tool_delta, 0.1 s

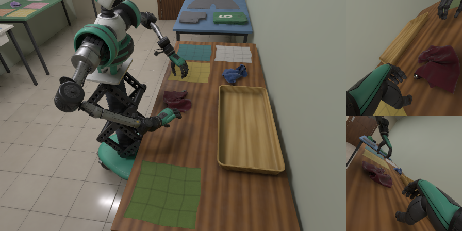R -37 829 904, 35 85 40, 56 -53 64, 49, tips 15 15 124, 21 79 126, 4 79 126, -13 80 122, -27 82 109. L 10 797 1294, 7 100 -4, -79 8 60, 45, tips 14 -17 124, 21 -77 125, 4 -77 125, -12 -77 121, -28 -80 109. Base. Camera 1680, -2 66 75, 100 3 0

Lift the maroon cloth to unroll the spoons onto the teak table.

R500500500500500500499t500500500i500500500m500501500r500500500l500500500 L524509507500501507503t501502500i500499500m500499500r500499500l500499500
